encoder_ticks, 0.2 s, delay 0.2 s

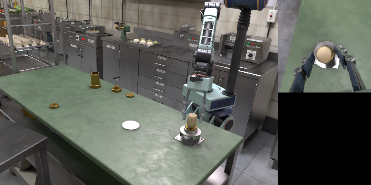R joints -40 12 6 114 -4 28 3, 402 376 120, 30 30 -91, 71 -70 1, 61. Torso joints 295. Base. Camera 1075 1136 644, -42 -82 -39, -90 44 4
1593,2186,2118,3350,2006,2372,2083,61,295,0,0,2048

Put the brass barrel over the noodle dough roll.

1594,2179,2119,3345,2008,2383,2081,63,295,0,0,2048
